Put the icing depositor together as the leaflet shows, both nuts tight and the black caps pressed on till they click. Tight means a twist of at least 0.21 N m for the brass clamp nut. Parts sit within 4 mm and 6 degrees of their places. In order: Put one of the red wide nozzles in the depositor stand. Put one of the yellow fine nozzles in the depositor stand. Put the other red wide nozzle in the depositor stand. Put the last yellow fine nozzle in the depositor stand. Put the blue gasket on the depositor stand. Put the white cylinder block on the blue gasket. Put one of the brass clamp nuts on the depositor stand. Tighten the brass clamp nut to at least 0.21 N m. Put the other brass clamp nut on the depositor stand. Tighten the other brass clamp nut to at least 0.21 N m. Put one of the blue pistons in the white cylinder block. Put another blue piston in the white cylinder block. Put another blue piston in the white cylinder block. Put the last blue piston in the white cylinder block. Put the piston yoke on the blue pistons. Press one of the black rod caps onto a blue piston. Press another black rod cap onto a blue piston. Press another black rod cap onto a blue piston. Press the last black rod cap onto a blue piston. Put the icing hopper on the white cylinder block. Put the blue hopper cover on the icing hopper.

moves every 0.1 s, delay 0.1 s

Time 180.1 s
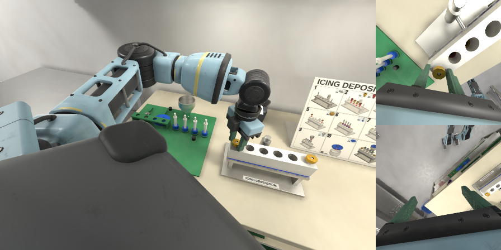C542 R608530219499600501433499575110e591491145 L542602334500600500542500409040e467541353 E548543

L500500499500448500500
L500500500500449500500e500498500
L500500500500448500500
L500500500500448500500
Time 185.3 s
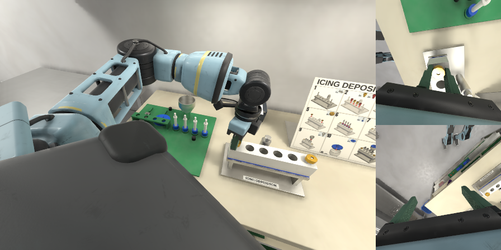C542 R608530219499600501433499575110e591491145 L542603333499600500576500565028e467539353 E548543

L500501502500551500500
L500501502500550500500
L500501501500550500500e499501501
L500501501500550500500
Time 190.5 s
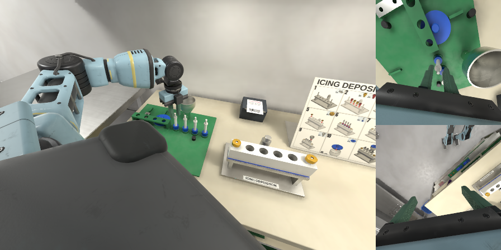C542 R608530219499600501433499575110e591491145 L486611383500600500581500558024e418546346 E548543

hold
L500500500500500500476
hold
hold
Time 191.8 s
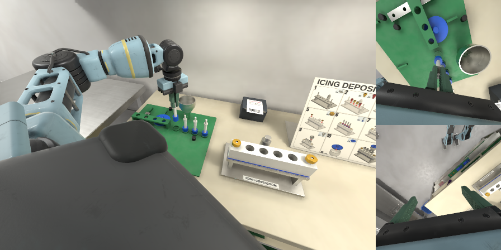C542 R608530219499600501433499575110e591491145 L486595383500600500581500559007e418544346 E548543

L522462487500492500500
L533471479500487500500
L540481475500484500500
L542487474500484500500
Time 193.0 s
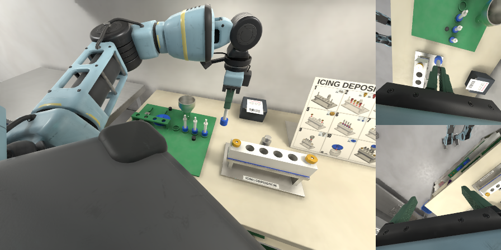C542 R608530219499600501433499575110e591491145 L536576352500600501526499596007e456529352 E548543

L543501472499483499500
L544499473500483499500
L544499473500483500500e544494485
L544501472500483499500e543493482
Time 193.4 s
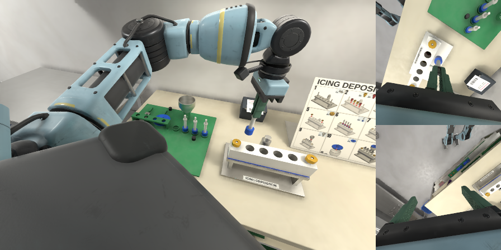C542 R608530219499600500433499575110e591491145 L555576339499600500500500600007e476527348 E548543

L543502472500483499500e542496480
L543502473500483499500e542499477
L540505475500484500500e539502476
L535505478500486500500e535502476
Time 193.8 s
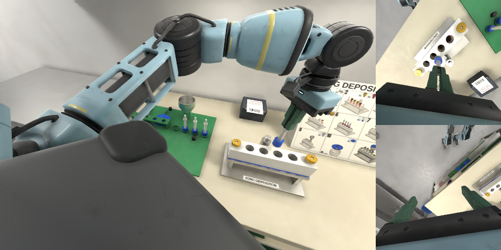C542 R608530219499600501433499575110e591491145 L575577327500600500474500597007e495525339 E548543

L525509484500490500500
L516508490500494499500
L507507495500497499500
hold
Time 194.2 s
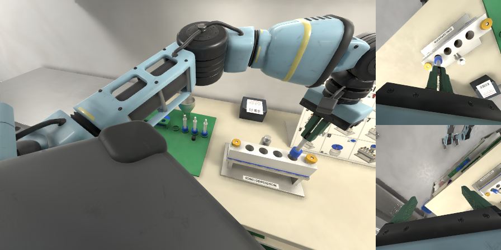C542 R608530218499600501433499575110e590491145 L584580321500600500461500592007e507527331 E548543

hold
hold
L500504500
L500508501
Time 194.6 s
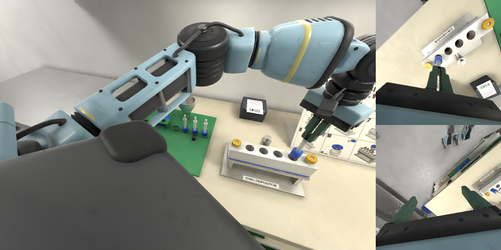C542 R608530218499600501433499575110e591491145 L585580321500600500461500592007e507527331 E548543

L500508501
L500506501
L500506500
L500508500
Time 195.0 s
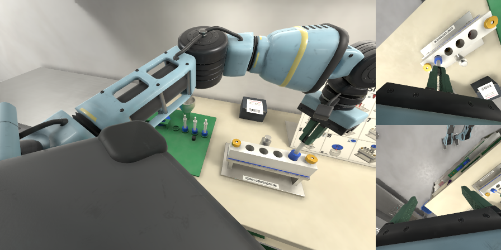C542 R608530218499600501433499575110e591491145 L585584321500600500461500592007e507529332 E548543

L500513500
L500516500
L500516500
L500514500
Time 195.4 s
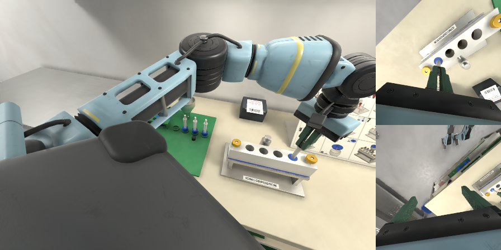C542 R608530218499600501433499575110e591491145 L585589321500600500461500592007e508531332 E548543

L500509500
hold
hold
hold
L500501500501500501515
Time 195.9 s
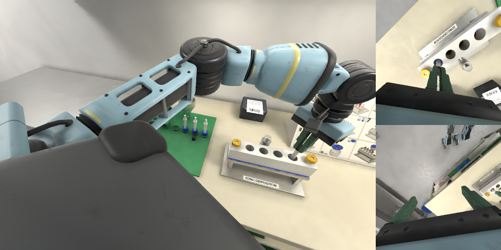C542 R608530219499600501433499575110e591491145 L585592321500600500461500592007e508533333 E548543

L500501500501500501513
L501500500500500500500
hold
hold
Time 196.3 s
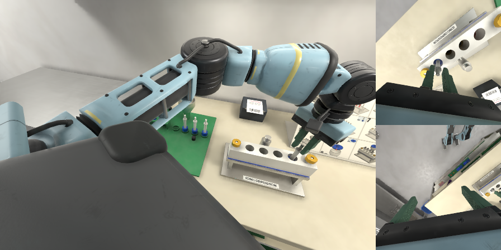C542 R608530218499600501433499575110e591491145 L585592321499600501461499592020e508533332 E548543

hold
L500489500e500491498
L497479501
L487479508
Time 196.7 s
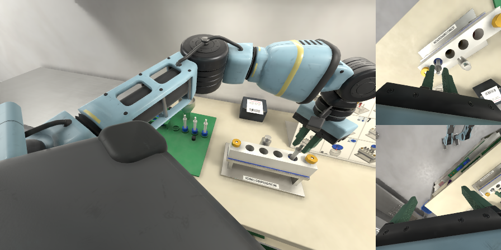C542 R608530219499600501433499575110e590491145 L584588321500600501461499592020e507530332 E548543

L474488517500499500504
L465497525
L458505529500499500497e459498526
L456508529e456500524
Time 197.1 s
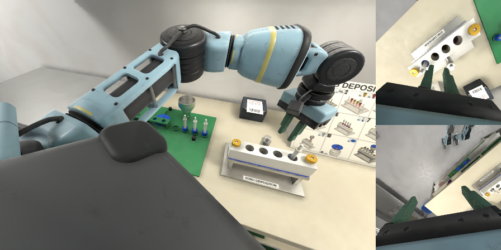C542 R608530219499600501433499575110e591491145 L570586331500600501460499592022e493529342 E548543

L456508529e454504522
L456509529499499501500e456505518
L456510530e456505515
L456509530500499500500
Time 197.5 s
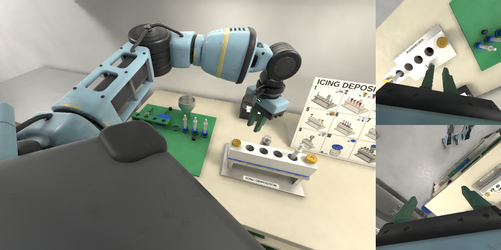C542 R608530219499600501433499575110e591491145 L553589342500600500459500591021e478530349 E548543

L456511529
L457509529500499500505
L456510529e458506503
L456510529500499501500
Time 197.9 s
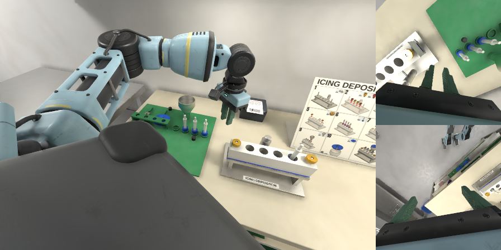C542 R608530218499600501433499575110e591491145 L533594355500600500458500591026e457534353 E548543

L457509529
L456510530500499501500
L457509529
L460509527500499500500
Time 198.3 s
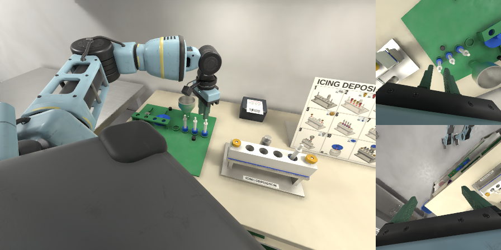C542 R608530219499600501433499575110e591491145 L513598369500600500457500590026e440537352 E548543

L463508525500499500503e471505493
L471506520e479502494
L481504513500499500495
L490502506
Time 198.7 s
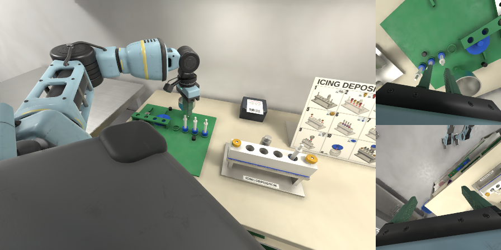C542 R608530218499600501433499575110e591491145 L499601378500600500456500590029e428540350 E548543

L497501502
hold
hold
hold
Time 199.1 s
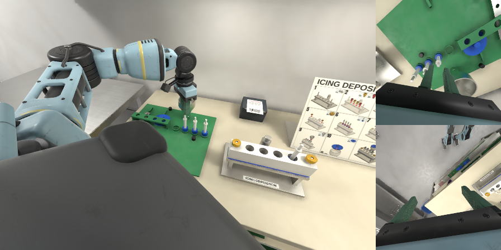C542 R608530219499600501433499575110e591491145 L497601379500600500455500589024e426541349 E548543

hold
L500507500
L500514500
L499516500
L500515500
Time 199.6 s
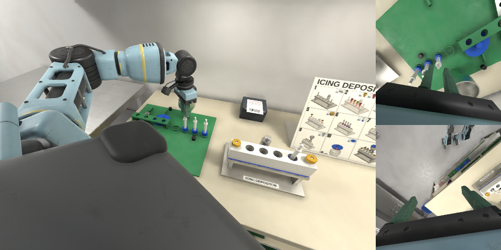C542 R608530219499600501433499575110e591491145 L497605379500600500455500589024e426542349 E548543

L500514500
L500512501
hold
L500502500
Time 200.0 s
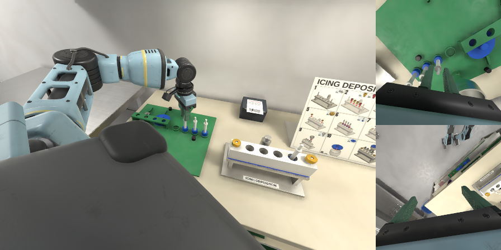C542 R608530219499600501433499575110e591491145 L497611380500600500455500589024e426543350 E548543

L500500499501500500476
hold
hold
hold
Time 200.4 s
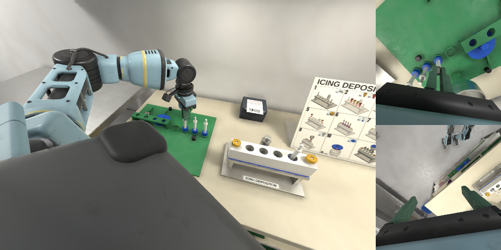C542 R608530219499600501433499575110e591491145 L497611379500600501455499589007e426543350 E548543

hold
hold
L500489500
L500477500
L500465500
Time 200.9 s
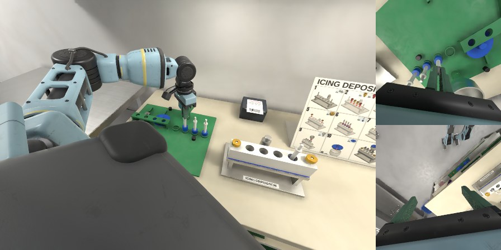C542 R608530219499600501433499575110e591491145 L497606379500600501455499589007e426542349 E548543

L501458499e500486499
L504454497
L509454493
L521461485
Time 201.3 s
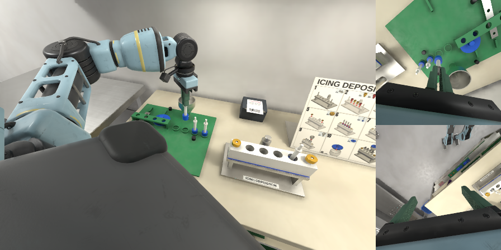C542 R608530218499600501433499575110e591491145 L499586378500600501455499589007e427537349 E548543

L532472477499499501500
L539481472499498500500
L541488471500498500500e532486504
L542493470500498500500e535487503
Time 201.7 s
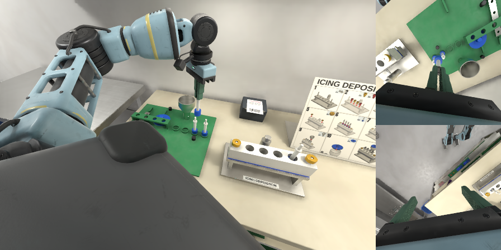C542 R608530219499600501433499575110e590491145 L513577368500600500453500588007e435532351 E548543

L542495469e535488501
L542498470500498499500
L543498469
L542500470500498500500
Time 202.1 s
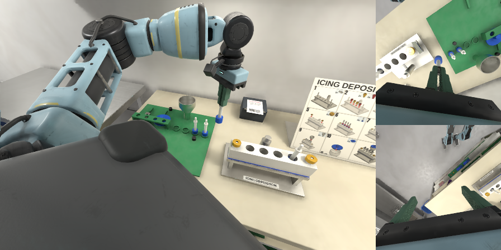C542 R608530219499600501433499575110e591491145 L532576355499600501451499587007e452527352 E548543

L543499470e542491493
L543500469500499499500
L541500469500498499500
L541501470
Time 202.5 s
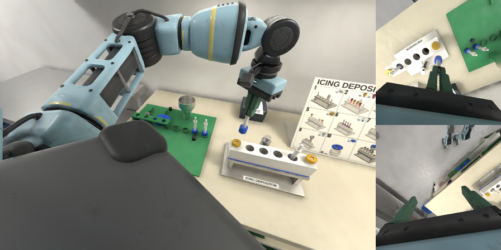C542 R608530219499600500433499575110e591491145 L551576341500600501449499586007e471524349 E548543

L542502471500498500500e543497483
L539504472500498500500e540498482
L535506474e533502483
L525508482500499499500e524503487
